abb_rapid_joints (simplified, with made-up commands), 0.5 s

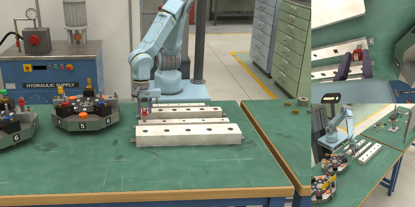R joints -11 34 -39 109 27 46 117, 546 -148 79, 17 -1 -98, -2 -100 1, 29. Torso joints 483. Base. Camera 1800 -152 655, -91 5 -40, 5 100 0
MoveAbsJ [-10.6,34.1,-39.3,108.9,26.9,46.3,117.5], v10, fine, tool0;
g_MoveTo 28.8;
Set_torso [483.2];
Set_base [0.0,0.0,0.0];

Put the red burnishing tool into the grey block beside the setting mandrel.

MoveAbsJ [-10.9,34.2,-39.1,109.0,27.2,46.1,117.7], v10, fine, tool0;
g_MoveTo 8.8;
Set_base [0.0,-0.1,0.0];
